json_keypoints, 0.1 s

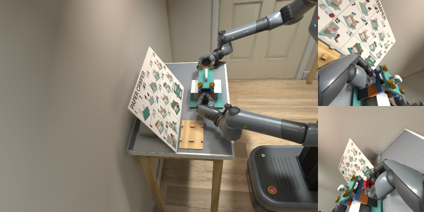R 513 -242 886, 7 100 0, 98 -7 -17, 22, tips 16 25 124, 25 64 125, 6 64 124, -14 42 56. L 526 -17 886, -6 -100 0, -98 6 17, 0, tips 17 -40 123, 24 -52 125, 6 -50 124, -13 -41 61. Base. Camera 565 773 1609, 17 -70 -69, -99 -10 -14
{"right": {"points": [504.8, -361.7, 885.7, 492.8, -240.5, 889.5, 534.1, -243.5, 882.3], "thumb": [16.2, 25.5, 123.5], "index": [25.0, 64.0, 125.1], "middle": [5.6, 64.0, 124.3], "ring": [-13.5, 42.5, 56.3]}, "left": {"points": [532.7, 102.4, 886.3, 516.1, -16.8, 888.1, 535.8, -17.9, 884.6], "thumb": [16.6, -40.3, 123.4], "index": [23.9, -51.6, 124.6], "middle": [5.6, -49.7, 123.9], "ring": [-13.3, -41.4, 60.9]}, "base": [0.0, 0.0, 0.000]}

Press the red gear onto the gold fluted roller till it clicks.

{"right": {"points": [504.6, -359.2, 886.5, 500.2, -238.5, 888.5, 527.3, -240.6, 883.7], "thumb": [18.3, 41.8, 119.5], "index": [24.0, 54.1, 122.1], "middle": [5.6, 58.7, 122.3], "ring": [-13.4, 42.4, 56.5]}, "left": {"points": [533.0, 102.6, 886.2, 516.4, -16.6, 888.0, 536.1, -17.7, 884.5], "thumb": [17.3, -43.0, 122.7], "index": [23.9, -48.7, 123.9], "middle": [5.6, -48.9, 123.4], "ring": [-13.2, -41.5, 60.9]}}
